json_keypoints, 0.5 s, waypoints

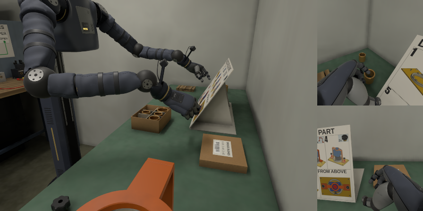R 620 -222 111, 21 64 -74, 95 -31 0, 22, tips 16 21 124, 15 73 125, 6 43 74, -10 41 65, -22 39 59. L 707 286 132, 56 -36 -75, -54 -84 0, 47, tips 15 -4 124, 15 -88 125, 6 -44 74, -10 -40 66, -21 -39 59. Base. Camera 620 -928 385, -16 93 -34, 99 17 -1
{"right": {"points": [594.7, -298.0, 200.2, 599.5, -215.1, 111.0, 639.6, -228.3, 110.9], "thumb": [15.5, 21.0, 124.3], "index": [15.4, 73.4, 125.3], "middle": [6.2, 43.1, 74.2], "ring": [-9.7, 40.7, 65.4], "little": [-21.6, 39.5, 59.2]}, "left": {"points": [639.6, 328.5, 222.0, 688.7, 257.6, 132.1, 724.5, 313.7, 132.1], "thumb": [15.2, -4.4, 124.3], "index": [14.9, -88.3, 125.2], "middle": [6.2, -43.6, 74.3], "ring": [-10.1, -40.1, 66.0], "little": [-21.1, -38.6, 59.4]}, "base": [0.0, 0.0, 0.000]}

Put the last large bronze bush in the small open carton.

{"right": {"points": [594.8, -298.2, 200.3, 599.2, -215.2, 111.2, 640.0, -228.6, 111.0], "thumb": [15.3, 21.5, 124.3], "index": [15.3, 73.2, 125.3], "middle": [6.2, 43.2, 74.3], "ring": [-9.7, 40.7, 65.5], "little": [-21.4, 39.5, 59.3]}, "left": {"points": [672.1, 395.8, 189.3, 727.3, 328.8, 100.1, 758.3, 387.7, 99.9], "thumb": [15.2, -4.5, 124.3], "index": [15.0, -88.5, 125.2], "middle": [6.2, -43.7, 74.4], "ring": [-10.2, -40.2, 65.4], "little": [-20.8, -38.7, 59.5]}}
